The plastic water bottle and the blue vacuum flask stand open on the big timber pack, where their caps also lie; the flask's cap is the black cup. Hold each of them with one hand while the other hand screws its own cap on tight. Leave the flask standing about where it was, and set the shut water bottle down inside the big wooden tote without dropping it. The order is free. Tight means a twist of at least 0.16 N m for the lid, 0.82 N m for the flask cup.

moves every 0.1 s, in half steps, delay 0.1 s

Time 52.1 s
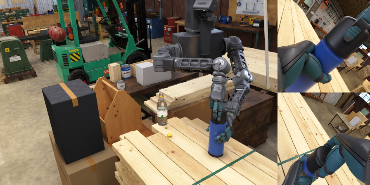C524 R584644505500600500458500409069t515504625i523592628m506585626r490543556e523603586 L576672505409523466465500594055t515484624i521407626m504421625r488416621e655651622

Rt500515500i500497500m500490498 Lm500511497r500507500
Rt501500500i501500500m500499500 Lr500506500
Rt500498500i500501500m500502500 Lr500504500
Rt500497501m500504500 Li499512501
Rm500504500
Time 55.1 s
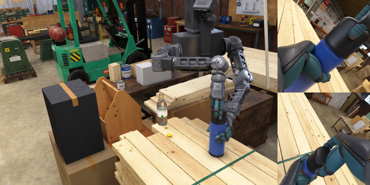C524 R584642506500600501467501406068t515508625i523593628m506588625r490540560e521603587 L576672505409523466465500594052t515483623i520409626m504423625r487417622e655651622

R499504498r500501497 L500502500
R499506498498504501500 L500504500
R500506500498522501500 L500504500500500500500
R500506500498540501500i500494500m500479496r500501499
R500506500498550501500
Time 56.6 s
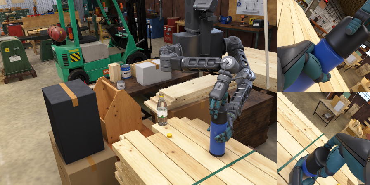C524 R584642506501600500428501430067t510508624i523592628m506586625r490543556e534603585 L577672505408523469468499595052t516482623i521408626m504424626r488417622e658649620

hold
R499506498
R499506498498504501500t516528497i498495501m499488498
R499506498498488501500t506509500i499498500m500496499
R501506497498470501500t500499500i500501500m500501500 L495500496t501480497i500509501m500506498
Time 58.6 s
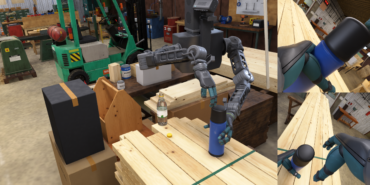C524 R565627510500600500534500406089t515495624i523598625m506599625r490540566e497602597 L577672505409523466465500594096t514512622i521397625m504394625r487393622e657652622

R394500524500420500500 L522496501t502499501
R395502526500420500500 L529498502t500502500i500498499
R397502525502422499500 L527498503
R411502521501430497500 L520498502
R427500517499442498500 L513498502
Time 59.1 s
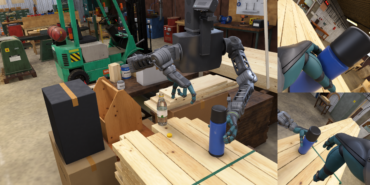C524 R538627516501600500587499451089t515495624i524598625m506599625r490540566e486608604 L583671505409523466465500594096t515513623i521394624m504394625r487393622e663653623

R447500512500458500500
R466500508501472502500
R484502505501486502500 L500500500
R494500501
R500500500
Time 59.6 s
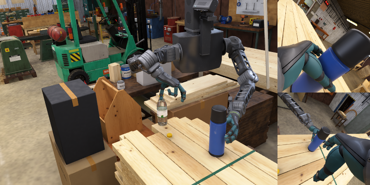C524 R530627518501600500596499472089t515495624i524598625m506599625r490540566e487608603 L584671505409523466465500594096t515512623i521394624m504394625r487393622e664653623

hold
hold
hold
B496498505
B484494517
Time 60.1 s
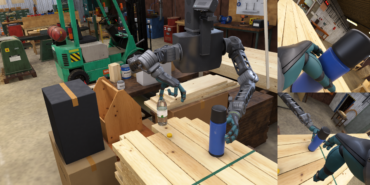C524 R530627518500600500596500472089t515495624i524598625m506599625r490540566e487608603 L585671506409523466465500594096t515512623i521394624m504394625r487393622e664653623

B469490532
B460488541
B461490541
B471494530
B486497513
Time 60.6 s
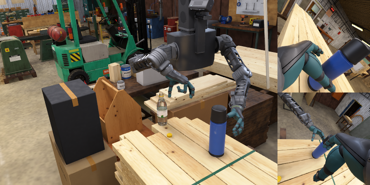C524 R544627527500600500599500485089t515495624i524598625m506599625r490540566e490608605 L599671522414523455453500588096t515512623i521394624m504393625r487393622e663653648

B488497500
B477496496
B461494495
B452491495
B451490496
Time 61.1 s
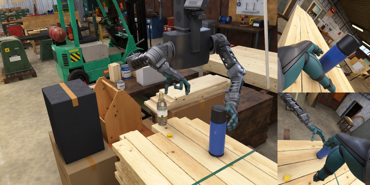C524 R534627540500600500599500484089t515495624i524598625m506599625r490540566e481608620 L589671535414523455454500589096t515512623i521394624m504393625r487393622e654653661

B459492497
B473495498
hold
hold
hold
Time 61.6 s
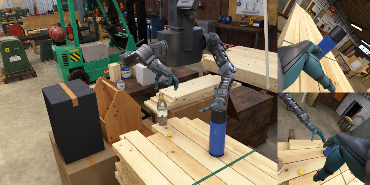C524 R526627552500600500599500483089t515495624i524598625m506599625r490540566e474608632 L581671546413523456455500589096t515512623i521394624m504393625r487393622e647653671

hold
hold
hold
R500516500500498500500 L491502512499504503500
R500538500500494500500t500506500i500493500m500494500 L476504527499508505500
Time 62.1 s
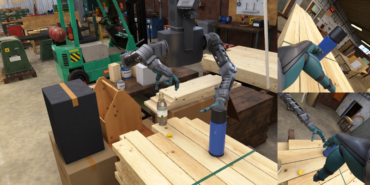C524 R527627551500600500599500483089t515495624i524598625m506599625r490540566e474608631 L582671545413523456455500589096t515512623i521394624m504393625r487393622e647653671

R500574500500488500500t500512500i500487500m500488500 L455508554498518508500
R500604500500482500500t500511500i500488500m500488500 L434508575495526512500
R501626502500478500500t500504500i500494500m500495500 L423510590495530515500
R501634502500478500500t500504500m500496500e504540500 L413512598496532516500
R500636500500478500500t500507500i500496500m500496499r500500499 L413514598496534516500
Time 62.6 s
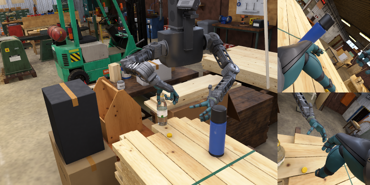C524 R527656551500600500600500500064t515507625i523585625m506586625r490540566e474618631 L563673567403511477477499597096t515512623i521394624m504393625r487393622e654657675

R500634500500478500500t500503500i500499500m500498500r500501500 L414516595496534516500
R500626500500480500500t501508499i500496500m500495499r500500499 L418520582499528514500
R501610502498484501500t500498500i500502500m500501500r500500501 L422524565500522512500
R500578500t500497500 L443524537500514507500
R500546500500496500500 L468520516499508503500
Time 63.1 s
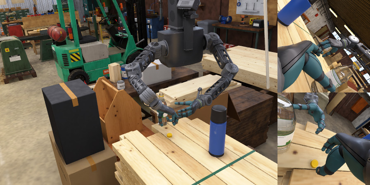C524 R527685551500600500599500515056t515512624i523583625m506583625r490540566e480628629 L543677586400499498498500600096t515512623i521394624m504393625r487393622e652656674

R499518498 L486510504
hold
hold
L500500500
hold
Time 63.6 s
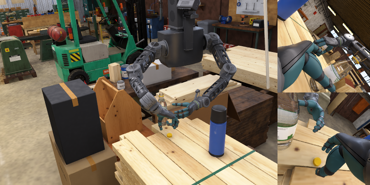C524 R527689551500600500599500516060t515509624i523584625m506584625r490540567e481630629 L541679588400499501501500600096t515512623i521394624m504393625r487393622e648656673

hold
R504506500t500505500i500495500m500495500 L488500500
R506516499 L475500501
R506530499t500505500i500495500m500495500e509504499 L455498503
R506540499t500504500i500496500m500496500 L444500502
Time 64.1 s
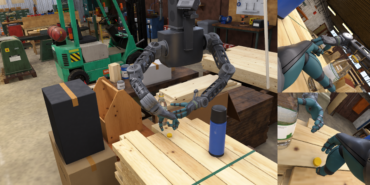C524 R528692551500600500599500516051t515514624i523579625m506580625r490540567e483631628 L535679588400499501501500600096t515512623i521394624m504393625r487393622e644657673

R504538500i500498500m500499500r500500499 L437500504
R503534501t501512498i500494499m500495499r500500497 L444500502
R502522499t500504500i500495500m500496500r500500499 L454498501
R499512498t500503500m500496500r500500501 L462498499t500495501i500508501m500506500r500505500
Rt499501501i500497501m500497501 L476500498i500509501
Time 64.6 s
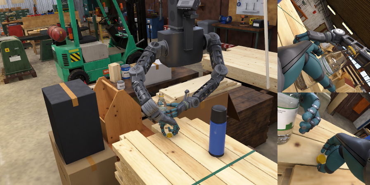C524 R528700551500600500599500516037t516521624i523573625m506574625r490540565e486634627 L522679588400499501501500600096t516511623i521397624m504395625r487395622e631657672

Rt499503500i500496500m500496500 L484500500t499493501m500506500r500504500
Rt500504500i500495500m500496500 Lm500501500r500505500
Rt500504500i500495500m500495500 Lt500491501i500505501m500503500r500505500
Rt500504500i500495500m500496500 Lt500498500i500500501m500504500
Rt500499500i500499500m500496500 Lt500493501i500504501
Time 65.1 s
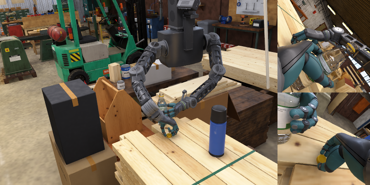C524 R528700551500600500599500516027t515525625i524567626m506568625r490540566e486634628 L520679588400499501501500600082t515500625i521406626m504402625r487403622e629657672

Rt500503499i500498499m500499499 Lt500502499i500498499
Rt501515496i499493498m500495498r500500498 Li500498499
R500490500t503526492i499488496m500490496r500500497 Lt500504499
R501474502t503527491i498487496m500488496r500500497 Lt500502500i500499500
R501450502i498486496r500500497
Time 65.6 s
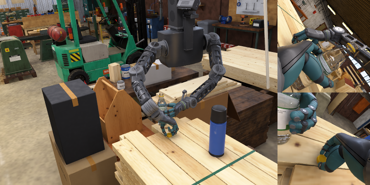C524 R528697551500600500599500516024t515528624i524566625m506567625r490540563e485633628 L520679588400499501501500600084t515503624i521403625m504404625r487403622e629657672

R500428507500496500500t503526491m499487495r500500497
R500406516500490500500t501513495i499492498m499493497r500500497
R501392525500482500500t501510496i499491497m500495498r500500497e472456507
R499408526500480500500t498488507i501502503m501504505r500500506
R500452516t499489506i501502502m501504505
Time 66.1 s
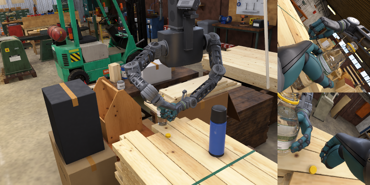C524 R528675555500600500597500526000t516548618i523556623m506554621r490540559e479626629 L520679588400499501501500600084t515503624i521403625m504404625r487403622e629657672

Rt499493505i501499502m500501504r500500505
R500502500t500502502i500496501m500497501
Rt500504500i500495500m500495500
Rm500498499
R500500500t501512495i499493497m500494497r500500499
